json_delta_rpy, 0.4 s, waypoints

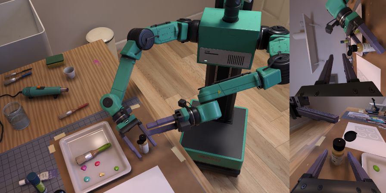R 636 -222 28, 44 75 -49, 86 -51 -1, 66. L 627 -199 148, 57 -82 -1, -1 0 -100, 29. Camera 1189 28 934, -65 -27 -72, -30 95 -8

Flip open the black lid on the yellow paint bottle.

{"right": {"position": {"x": -22.3, "y": -36.6, "z": 27.5}, "rotation": {"roll": -0.4, "pitch": -0.2, "yaw": 0.0}, "grip": 0.86}, "left": {"position": {"x": -27.1, "y": 39.3, "z": 15.8}}}
